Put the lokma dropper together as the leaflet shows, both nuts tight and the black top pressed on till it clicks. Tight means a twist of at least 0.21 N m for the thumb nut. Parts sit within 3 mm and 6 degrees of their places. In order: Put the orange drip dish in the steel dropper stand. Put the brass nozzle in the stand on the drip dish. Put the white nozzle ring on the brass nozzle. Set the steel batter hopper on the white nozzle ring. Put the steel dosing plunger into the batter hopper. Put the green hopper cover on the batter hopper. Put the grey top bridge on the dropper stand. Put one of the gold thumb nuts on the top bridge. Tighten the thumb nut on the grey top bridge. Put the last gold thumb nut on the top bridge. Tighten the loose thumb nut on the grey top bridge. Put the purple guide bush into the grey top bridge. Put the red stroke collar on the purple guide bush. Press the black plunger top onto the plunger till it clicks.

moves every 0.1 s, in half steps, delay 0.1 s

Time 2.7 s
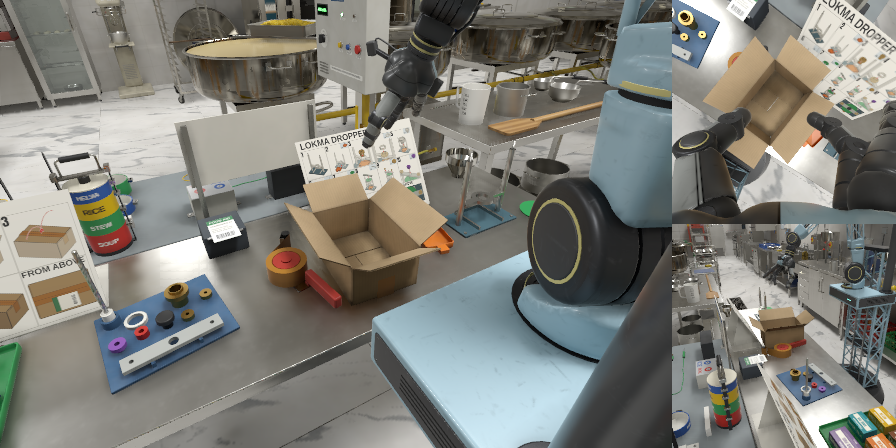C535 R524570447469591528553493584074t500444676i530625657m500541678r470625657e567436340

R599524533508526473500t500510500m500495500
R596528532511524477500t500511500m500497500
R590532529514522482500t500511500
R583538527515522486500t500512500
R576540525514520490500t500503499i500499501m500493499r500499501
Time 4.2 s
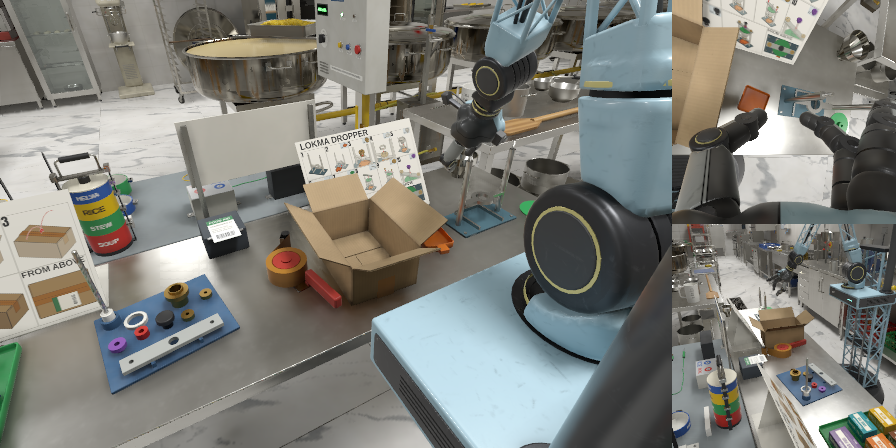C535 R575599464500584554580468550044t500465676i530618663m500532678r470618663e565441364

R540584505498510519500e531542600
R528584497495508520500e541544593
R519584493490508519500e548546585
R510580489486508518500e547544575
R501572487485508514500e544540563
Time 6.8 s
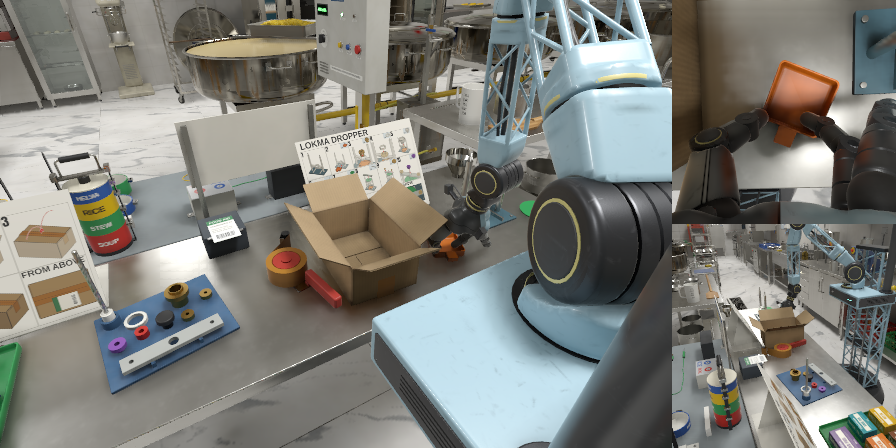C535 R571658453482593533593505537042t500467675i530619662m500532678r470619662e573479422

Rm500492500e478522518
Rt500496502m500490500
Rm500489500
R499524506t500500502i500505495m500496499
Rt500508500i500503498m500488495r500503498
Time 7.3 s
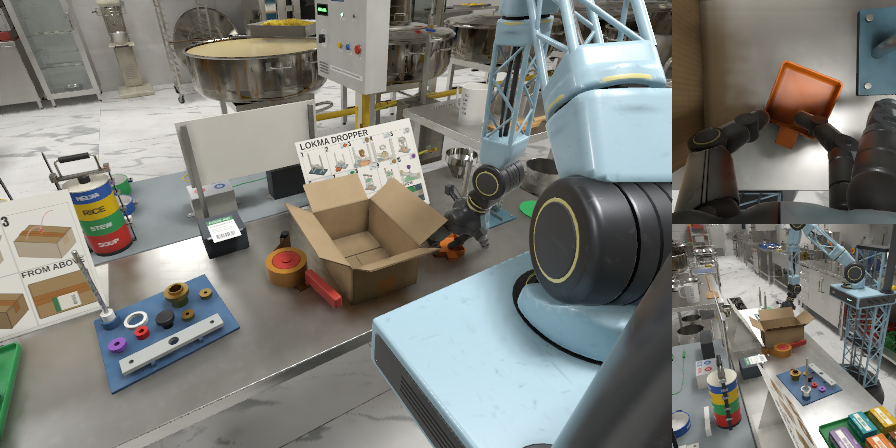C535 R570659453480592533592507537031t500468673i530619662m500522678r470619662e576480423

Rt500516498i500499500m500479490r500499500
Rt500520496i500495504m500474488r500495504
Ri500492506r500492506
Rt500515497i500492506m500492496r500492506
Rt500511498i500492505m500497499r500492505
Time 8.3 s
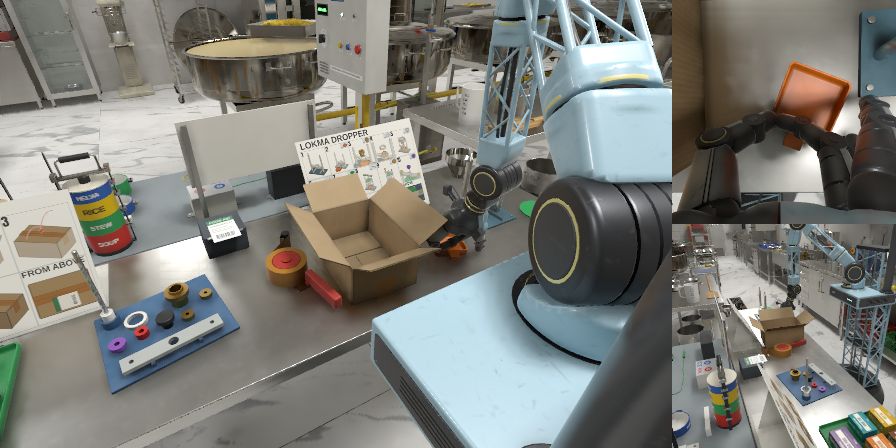C535 R569659454480592533593507537000t500479671i530603673m500498668r470603673e575480423

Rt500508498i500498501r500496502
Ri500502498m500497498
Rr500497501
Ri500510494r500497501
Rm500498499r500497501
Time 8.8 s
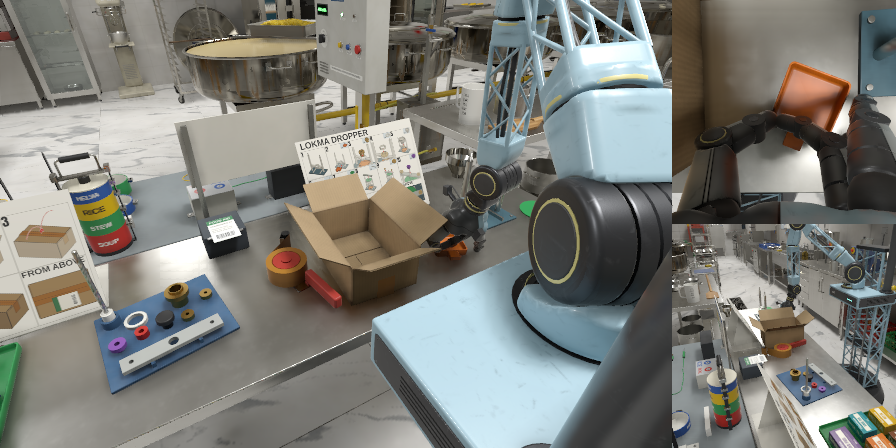C535 R569659454480592533593506537000t500479670i530600675m500498668r470599675e574480423

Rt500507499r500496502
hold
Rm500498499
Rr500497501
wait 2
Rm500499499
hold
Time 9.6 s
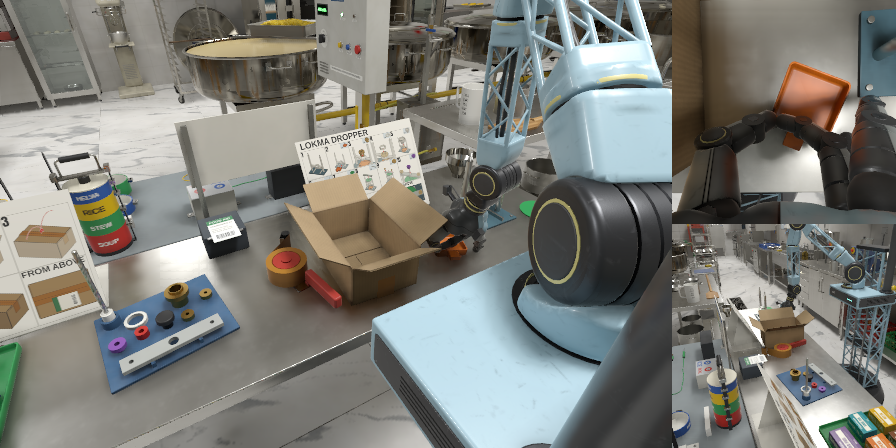C535 R569659454481592533593506537000t500479670i530605672m500499668r470597675e574480423

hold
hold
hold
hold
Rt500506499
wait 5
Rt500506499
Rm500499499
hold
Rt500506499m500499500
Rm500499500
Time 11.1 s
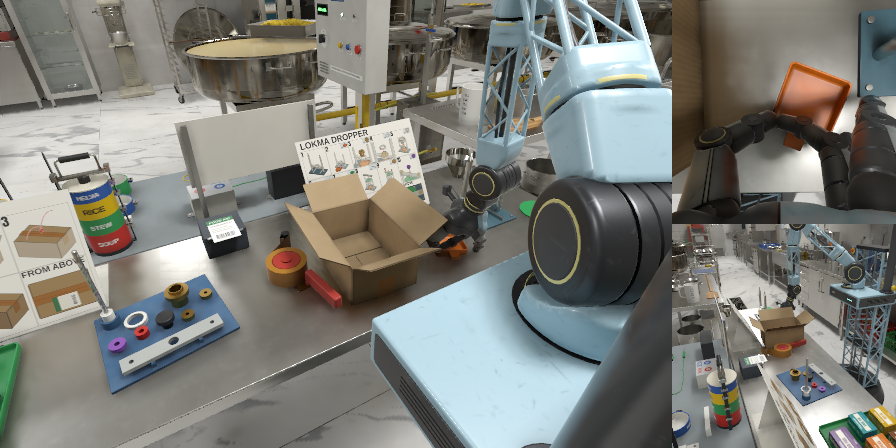C535 R569659454481592533593506537000t500479670i530605672m500499667r470597675e573480423

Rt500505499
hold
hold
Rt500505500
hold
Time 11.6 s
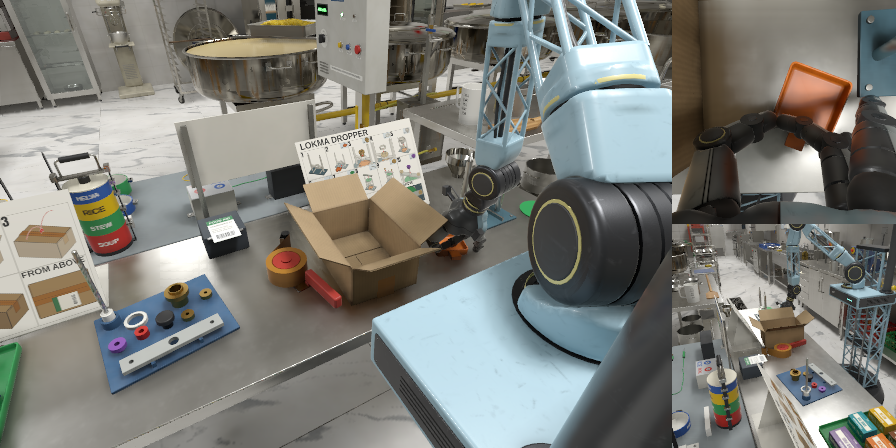C535 R569659454481592533593505537000t500479669i530605672m500499667r470596675e573480423

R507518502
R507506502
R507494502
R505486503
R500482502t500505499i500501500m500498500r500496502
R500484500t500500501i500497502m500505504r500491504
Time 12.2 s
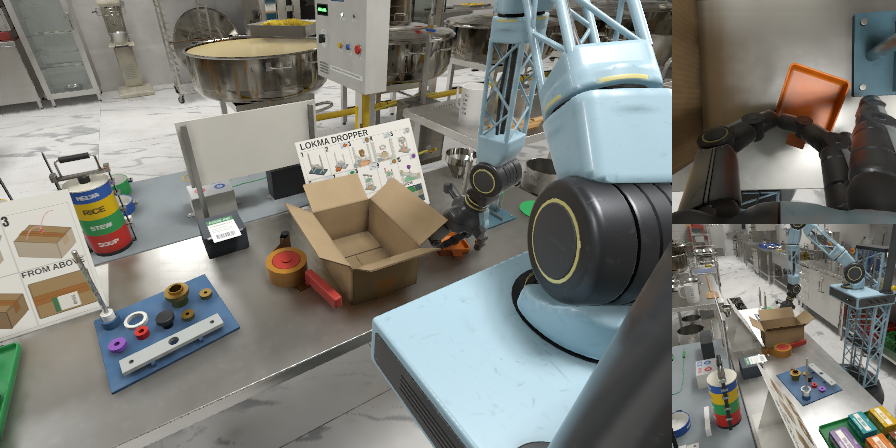C535 R570657454482593533593504537000t500481671i530606672m500500668r470594676e574478421

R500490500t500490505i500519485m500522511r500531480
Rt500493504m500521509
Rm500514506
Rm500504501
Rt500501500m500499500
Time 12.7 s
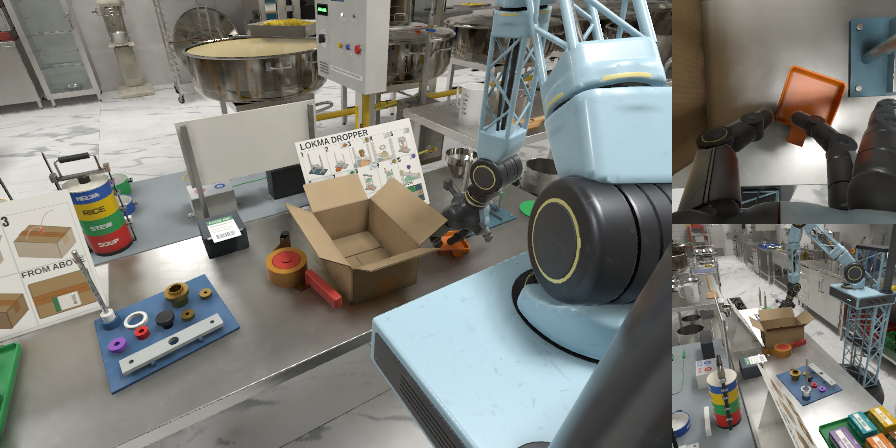C535 R570655454483593533593504537024t500474675i530620661m500521678r470623658e573476419

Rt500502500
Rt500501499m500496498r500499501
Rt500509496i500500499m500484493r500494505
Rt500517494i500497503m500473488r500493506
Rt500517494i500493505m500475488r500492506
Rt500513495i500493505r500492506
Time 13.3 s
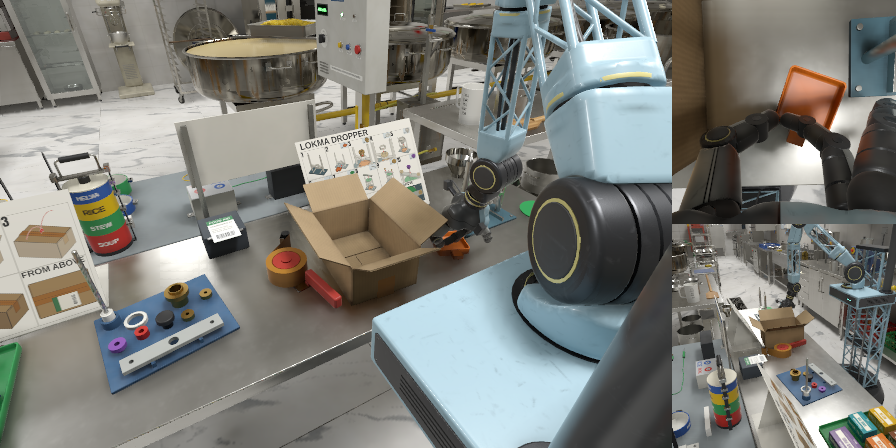C535 R570655454483593533593504537000t500484672i530616664m500502671r470618662e573476420

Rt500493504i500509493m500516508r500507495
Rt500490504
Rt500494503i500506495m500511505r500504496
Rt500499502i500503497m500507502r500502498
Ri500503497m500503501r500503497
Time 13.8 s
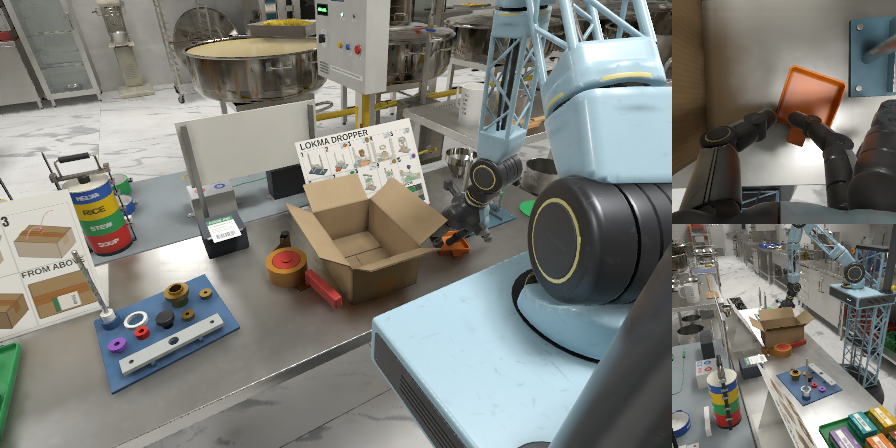C535 R570655454483593533593504537015t500478676i530621661m500516678r470620661e573476420

Rt500499500m500505500r500505496
R507496494498508499500t500496500m500507500r500505496
R518490487495520495500t500492500i500505496m500509500r500503497
R524486482494526493500t500490500m500510500
R526488479492528494500t500491500i500502498m500509500
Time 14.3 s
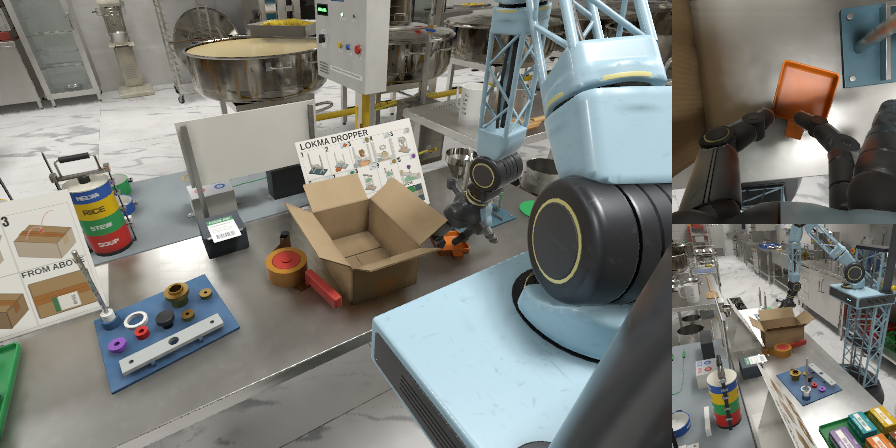C535 R574654452489594532597503525031t500472676i530624657m500526678r470623659e571474417

R521490485493524496500r500503497
R516492490495518495500
R510494491497512497500t500498500
R507496494497508497500
R505498497
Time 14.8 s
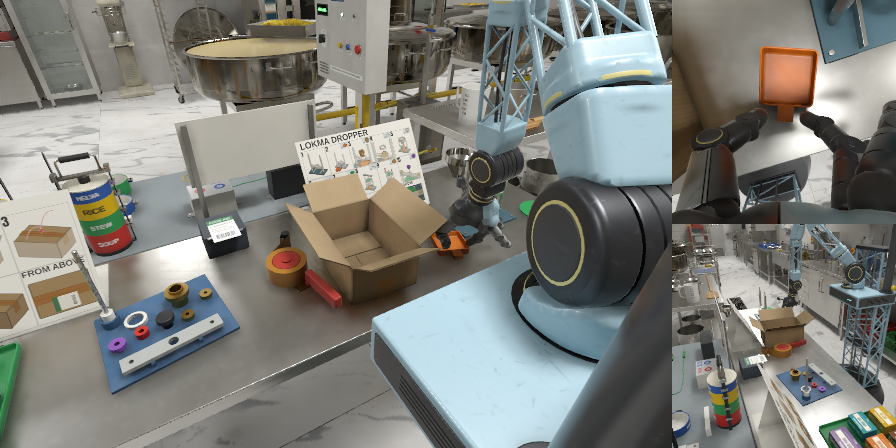C535 R578652449497596529600500510043t500466676i530624657m500532678r470622659e568471415

hold
hold
R502516500e485516514
R502530500e480530528
R502534500e485532530
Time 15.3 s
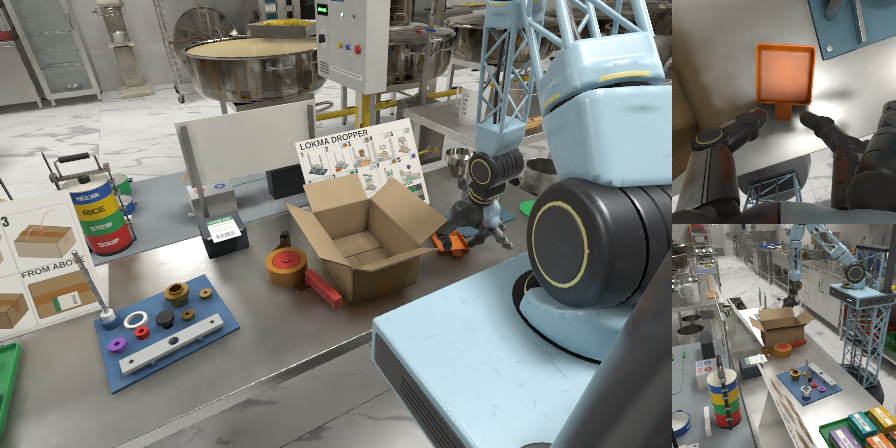C535 R578654448497596529600500510044t500465676i530624657m500532678r470622659e567472416

R502530500e488530528
R501528498e490528525
R500524500e491524521
R500514500e493516512
Re497506503
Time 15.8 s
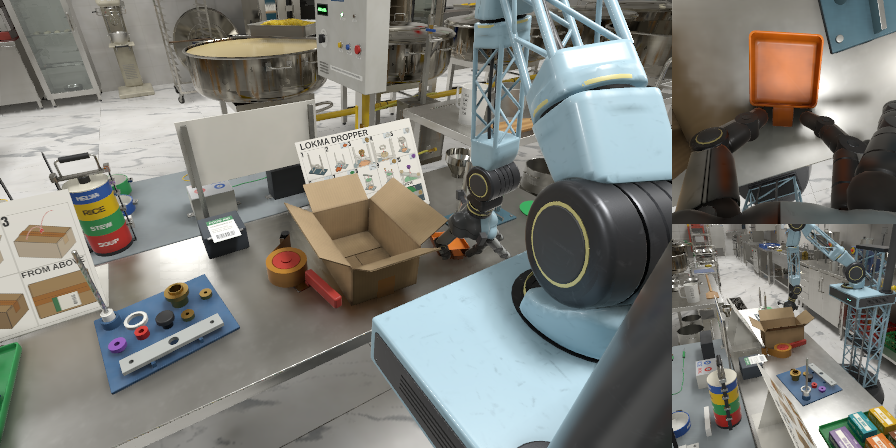C535 R579661448497596529600500510044t500465676i530624657m500532678r470622659e564480423

R500500498500502500500
R500500500t500502500m500498500r500503497
Rt500506500m500495500
Rt500509500m500492500
Rt500511500m500490500r500503497
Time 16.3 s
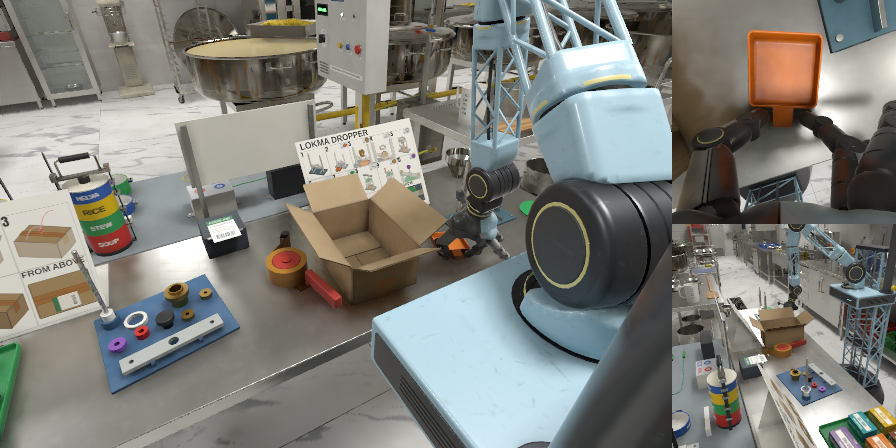C535 R579662448497596529600500509035t500470676i530624657m500528678r470621660e563481423

Rt500507500
Rt500506498i500498502m500492497r500502498
Rt500513495i500494505m500481492r500499500
Rt500520492i500493506m500470487r500496503
R500498500t500520492i500492506m500470487r500494505
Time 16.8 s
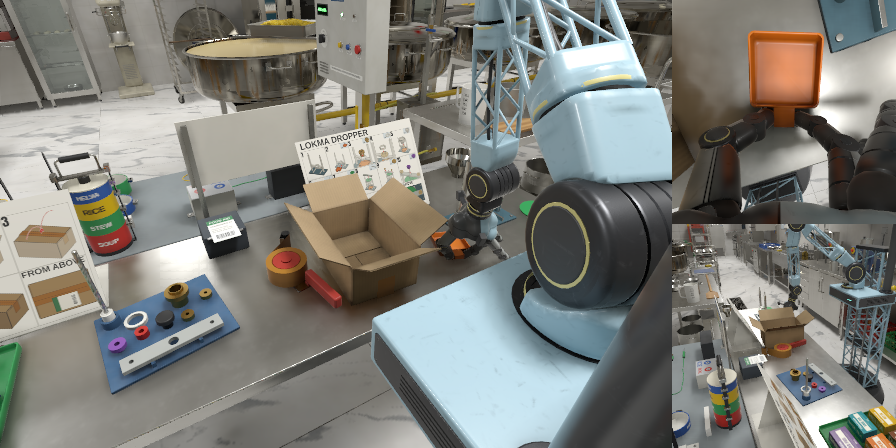C535 R579662448497596529600500509022t500476675i530620661m500522677r470616664e563481423

R500486500t500520492i500492506m500470487r500495504
R500474500i500492506r500496502
R500472500i500492505r500497502
R500480500i500492505r500497502
R500486500i500492505r500494504
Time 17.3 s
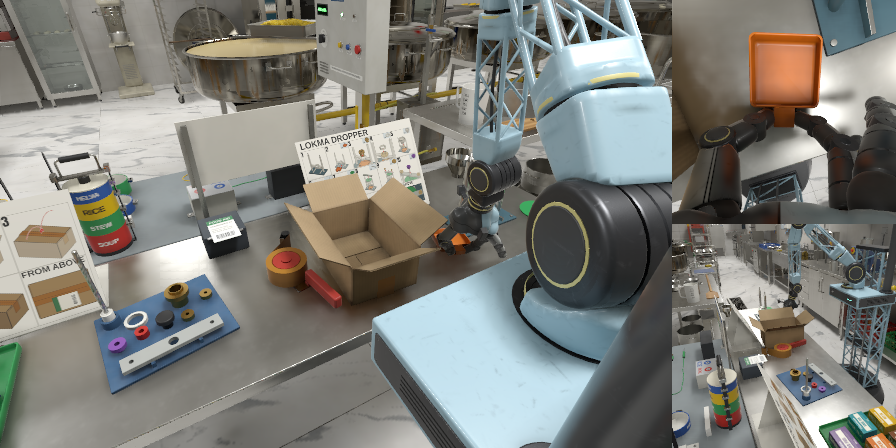C535 R579657448497596529600500509022t500477675i530608669m500521677r470609669e565477420

R500490500i500492505r500496503
hold
hold
Rr500502498
hold
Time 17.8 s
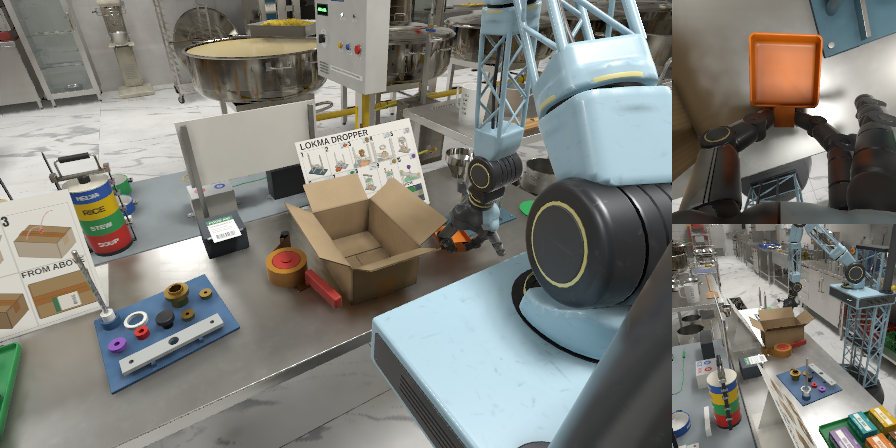C535 R579655448497596529600500509022t500477675i530600675m500521677r470605672e566475418

hold
R509490502502496500500r500496502
R519482503502492500500r500493504
R544484510502486500500
R565494515502478500500r500495503
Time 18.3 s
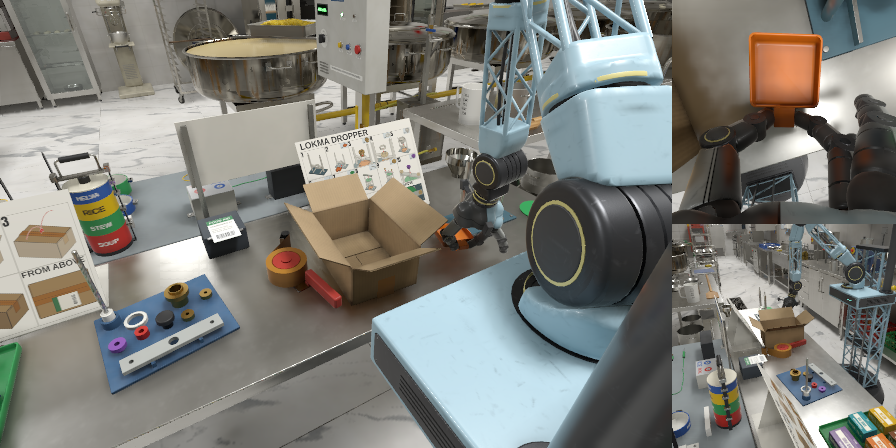C535 R581653449497595530599500513022t500477675i530600675m500521677r470602673e568473416

R579500520502474501500e588504499
R583500519502472501500e576508500
R583500519502474501500e564512501
R590500521502476501500e571512497
R594500522502480500500e581512493
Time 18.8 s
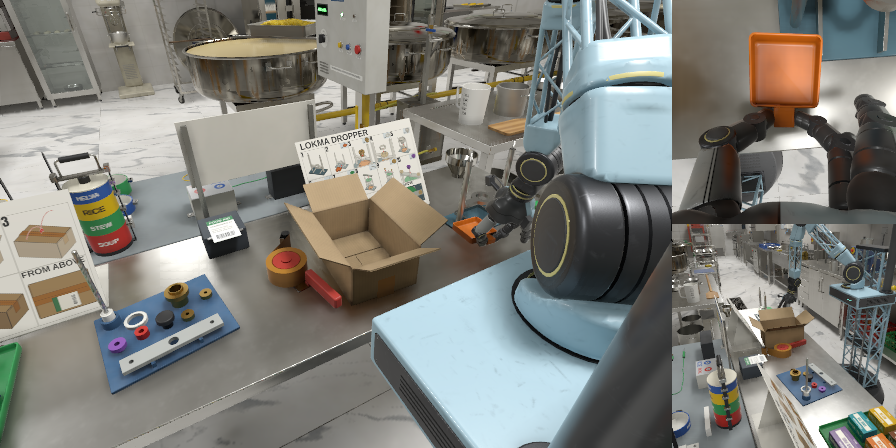C535 R605653455488595530592499538022t500477675i530600675m500521677r470598675e592475415

R592504521502488500500
R583510519
R563510515
R546506511
R531504507
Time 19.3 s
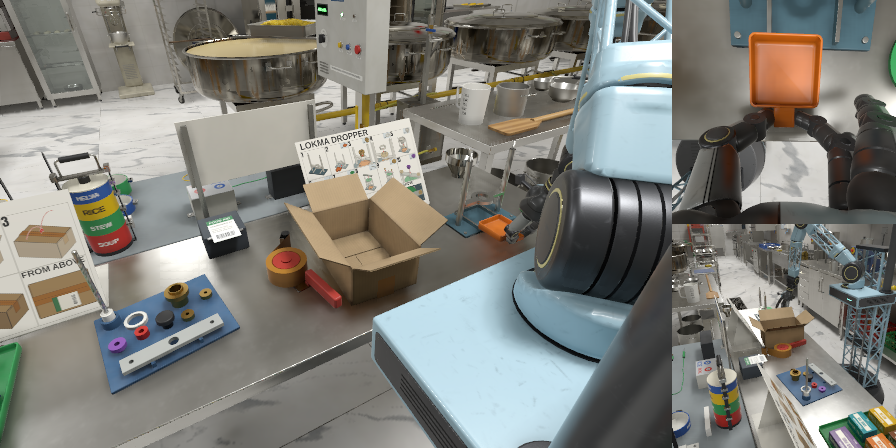C535 R625655459487595530590499543022t500477675i530600675m500521677r470598675e606479415

R522502505
R514502505
R507500504
R502500501
hold
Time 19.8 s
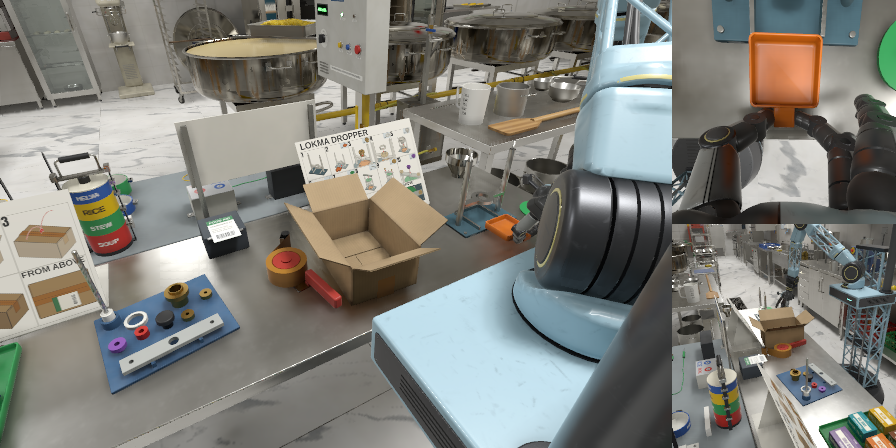C535 R628656460487595530590499543022t500477675i530600675m500521677r470598675e608480416

hold
R497500513
R494500524502500500500
R491504529
R490506527
R489510523
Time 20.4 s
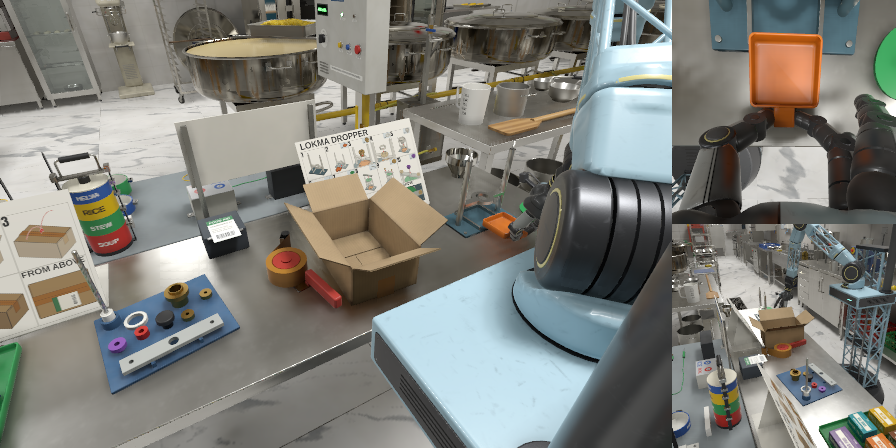C535 R627656465487594530590498543022t500477675i530600675m500521677r470598675e606482418

R487512522
R485508530
R481504540
R474504545
R473502550
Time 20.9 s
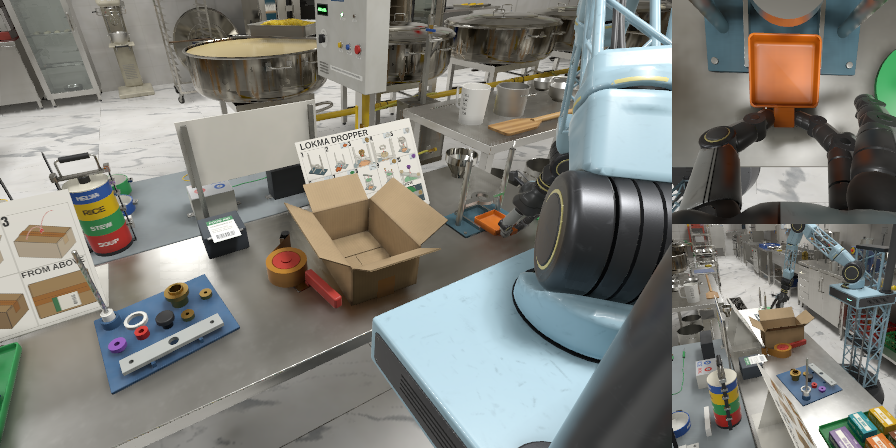C535 R623659473487594530590498543022t500477675i530600675m500521677r470598675e602486422

R476500545
R482500537
R486502526
R488502519
R493502514
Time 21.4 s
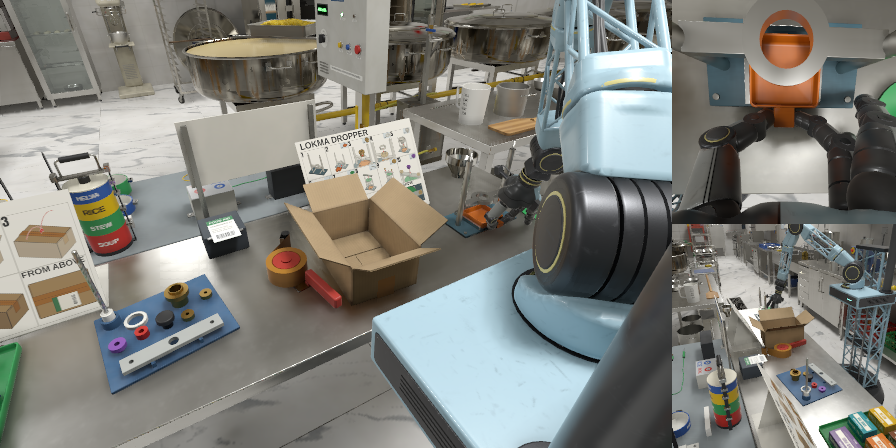C535 R618659482487594530590498543022t500477675i530600675m500521677r470598675e597488425

R496502509
R497500505
hold
hold
hold
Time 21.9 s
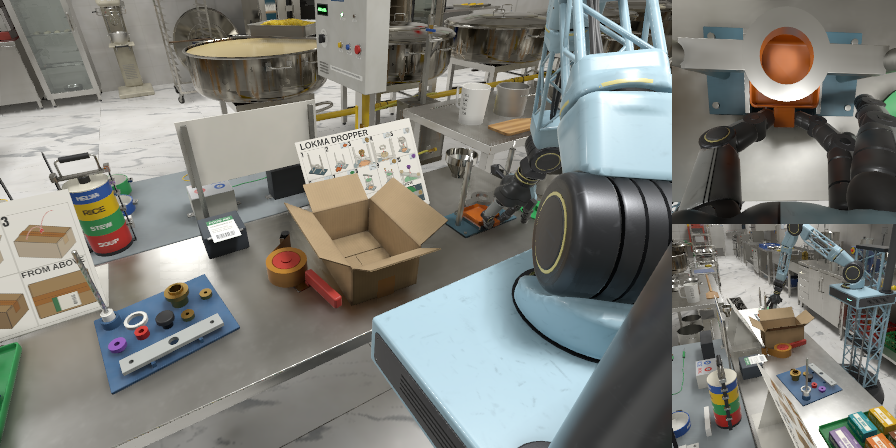C535 R617660485487594531590498543022t500477675i530600675m500522677r470598675e596489426

Rt500510497m500484495
Rt500501500m500499500
Rt500499500m500501500
hold
Rt500499499m500500499
hold
Rt500495500i500502499m500504500r500502499
R500500500t500491500i500513492m500508500r500514492
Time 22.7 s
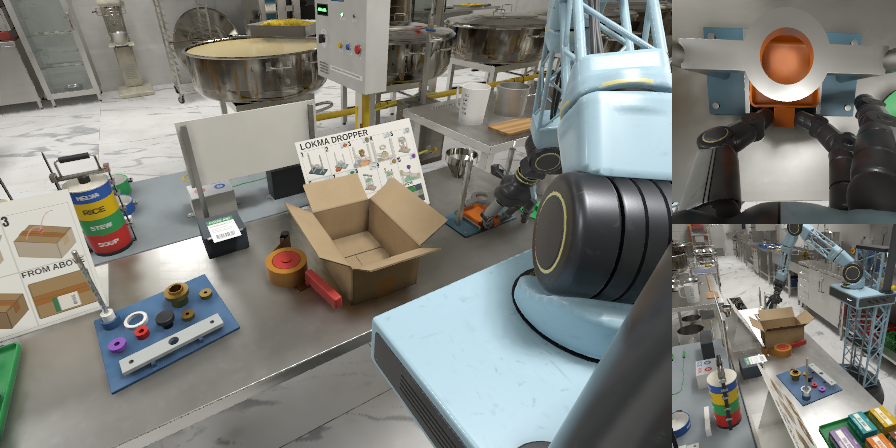C535 R617660485487594531590498543027t500474675i530600675m500524677r470598675e596489426

Ri500519488r500515491
Rt500495500i500518487m500504500r500512492
Ri500511491r500507495
Ri500507494r500505496
R501490496i500505496r500512490
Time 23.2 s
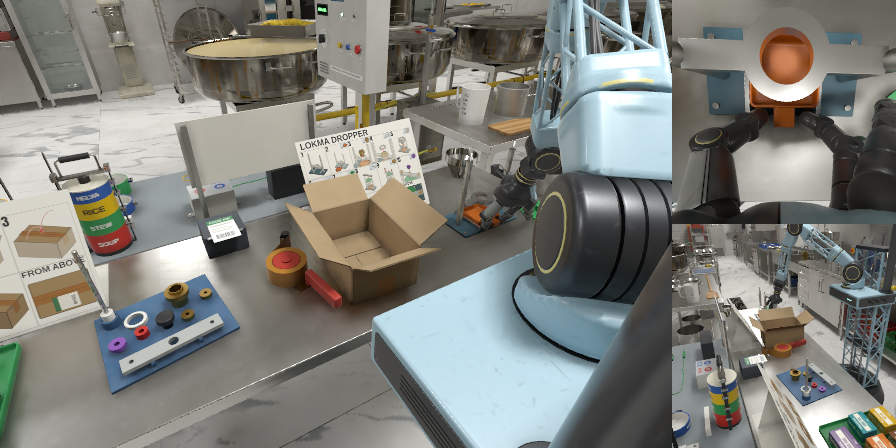C535 R617660485487594531590498543042t500466675i530619662m500531678r470613667e596489426

R502470491
R497450486t500496500i500501499m500505500e487460472
R487438482t500492500m500508500
R474424480502500500500t500489500i500501499m500511500r500503497
R455410478506500501500t500489500m500511500
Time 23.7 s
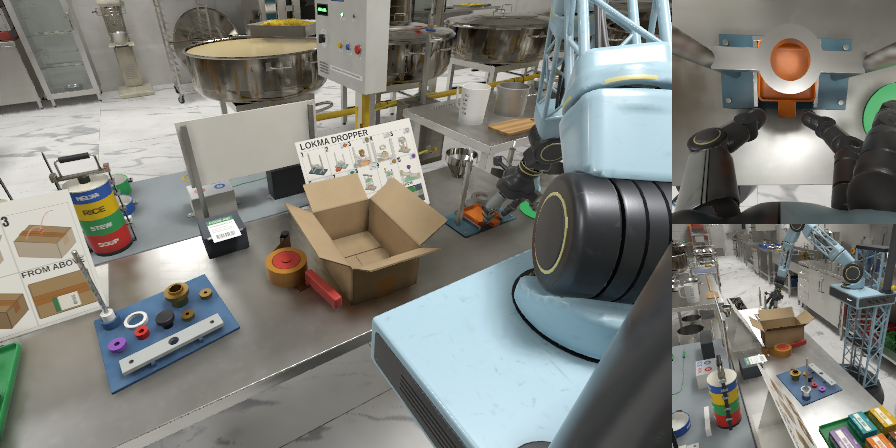C535 R615648482487594531590498543052t500461675i530622660m500537678r470623659e591477418

R441398477509502502500e466416420
R437392476511502501500r500504497e467414407
R437392476513502501500
R436394475515502501500r500502498
R436396475515502501500
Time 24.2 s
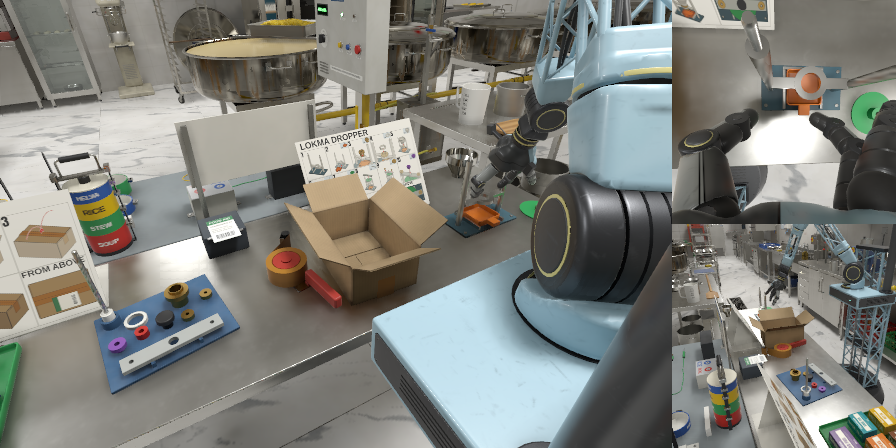C535 R600620476488590541591493541070t500453675i530623658m500546678r470625657e582455393

R434396473515502501500
R423408472513500501500
R409428467511496501500
R396452464507492502500
R387474460502490501500
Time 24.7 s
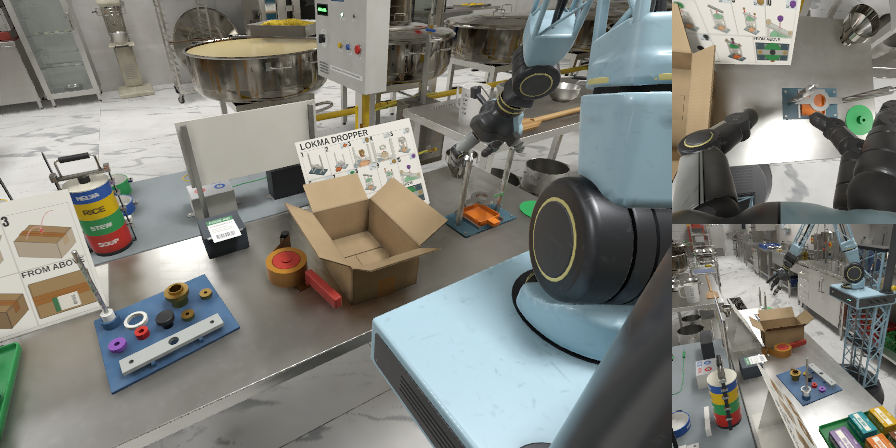C535 R579596468488585552591488540070t500452675i530623658m500546678r470625657e573442366

R380492457500488500500
R378500456498486500500
R380502455496486501500
R382502457498486500500
R387502460498486500500
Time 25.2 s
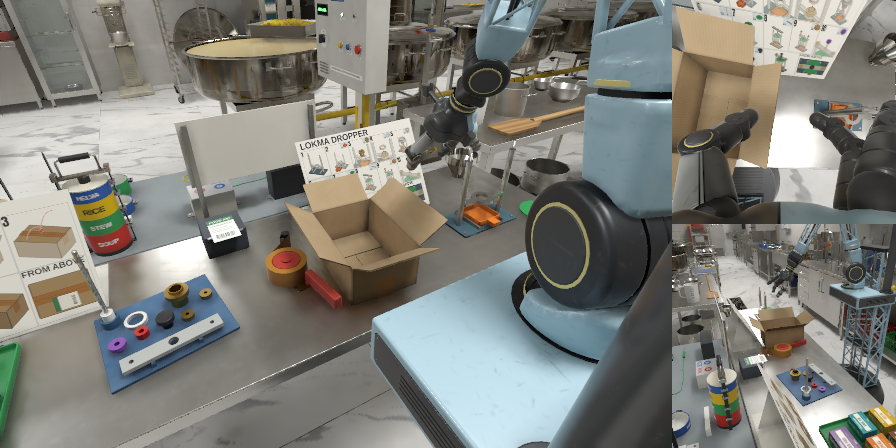C535 R549594458483585550587489548070t500452675i530623658m500546678r470625657e567440359

R398502463498488499500
R409502467498488499500
R414502470498488500500
R417502471498490500500
R416502469498490500500
